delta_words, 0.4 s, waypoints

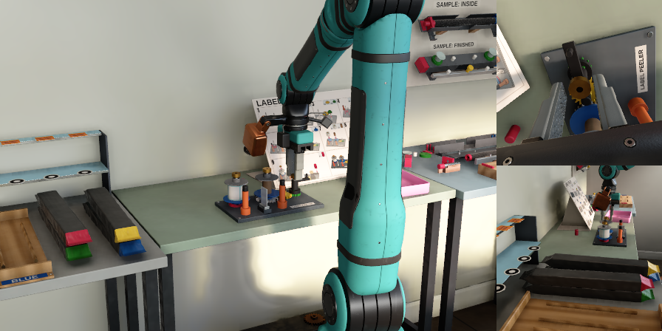R 118 499 1611, 0 100 1, 43 1 -90, 30. Camera 568, 0 28 96, 100 1 0

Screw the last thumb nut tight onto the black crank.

R right 0 tipnear 1 ccw 28
